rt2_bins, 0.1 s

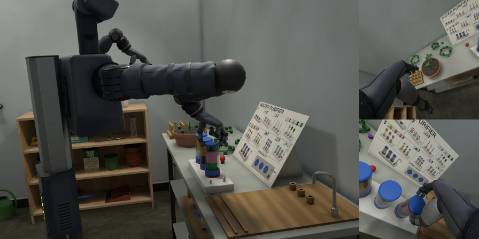R 436 -188 165, 0 0 -100, 91 -41 0, 58, tips 15 10 124, 24 83 125, 6 83 125, -10 43 56, -22 42 51. L 404 379 426, 0 0 -100, -98 18 0, 96, tips 15 12 123, 21 -106 124, 4 -106 125, -13 -107 122, -28 -104 102. Base. Camera -261 -1140 502, 50 85 -20, 86 -51 -5

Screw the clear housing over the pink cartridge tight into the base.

0 128 128 128 128 128 169 98 128 128 128 128 128 128 128 128 128 128 128 131 129 127 131 128 128 128 128 128 128 0 128 128 128 128 128 128 128 128 128 128 128 128 128 128 128 128 128 128
